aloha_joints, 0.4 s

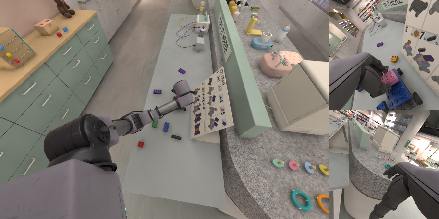R joints -33 81 136 32 -29 52, 411 -305 191, 11 24 -97, 94 30 18, 96, tips 15 -12 123, 26 105 124, 5 106 125, -16 106 122, -40 102 103. L joints 13 28 93 -5 -89 61, 494 526 100, 0 0 -100, -44 -90 0, 26, tips 16 -28 124, 22 -69 125, 5 -68 125, -12 -43 56, -28 -40 51. Torso joints 520. Base. Head 68 57. Camera 186 63 769, 20 50 -84, 93 -37 0
[0.229, 0.486, 1.631, -0.088, -1.553, 1.062, 0.27, 0.016, -0.028, 0.124, 0.022, -0.069, 0.125, 0.005, -0.068, 0.125, -0.012, -0.043, 0.056, -0.028, -0.040, 0.051, -0.577, 1.418, 2.377, 0.550, -0.512, 0.913, 1.00, 0.015, -0.012, 0.123, 0.026, 0.105, 0.124, 0.005, 0.106, 0.125, -0.016, 0.106, 0.122, -0.040, 0.102, 0.103, 0.520, 0.000, 0.000, 0.000, 1.190, 0.999]

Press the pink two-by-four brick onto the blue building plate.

[0.227, 0.485, 1.633, -0.088, -1.554, 1.063, 0.11, 0.020, -0.058, 0.113, 0.021, -0.052, 0.120, 0.005, -0.053, 0.118, -0.012, -0.043, 0.056, -0.028, -0.040, 0.051, -0.548, 1.378, 2.385, 0.600, -0.551, 0.847, 1.00, 0.015, -0.012, 0.123, 0.026, 0.105, 0.124, 0.005, 0.106, 0.125, -0.016, 0.106, 0.122, -0.040, 0.102, 0.103, 0.520, -0.001, -0.007, 0.000, 1.189, 0.998]
